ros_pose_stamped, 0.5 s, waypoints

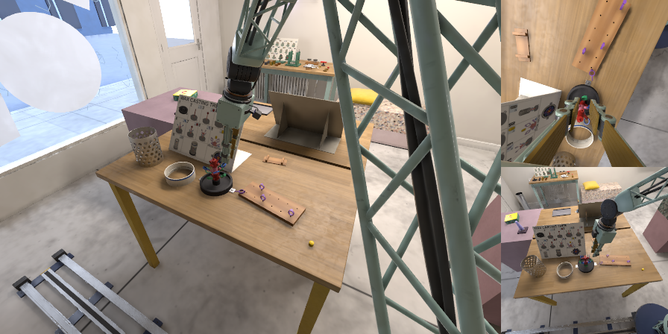R 782 312 180, 10 20 -98, -94 33 -3, 27. Base. Camera 68 211 651, 80 1 -59, 2 -100 0
pose: {position: {x: 0.7818, y: 0.3119, z: 0.1805}, orientation: {x: -0.576, y: 0.810, z: 0.052, w: 0.098}}
gripper: {position: 0.0273}
base: {forward: 0.0000, left: 0.0000, turn_left: 0.000}

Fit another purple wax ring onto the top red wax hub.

pose: {position: {x: 0.7619, y: 0.2559, z: 0.1509}, orientation: {x: -0.789, y: 0.610, z: -0.063, w: 0.024}}
base: {forward: 0.0001, left: 0.0002, turn_left: 0.000}
